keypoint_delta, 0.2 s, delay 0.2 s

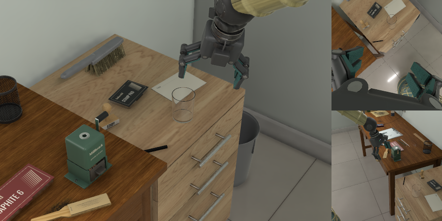R 103 719 1004, -15 94 29, 98 18 -7, 112. Camera 1056, 1 63 77, 100 -1 0

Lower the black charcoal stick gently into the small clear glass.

R479552535525495525465506469
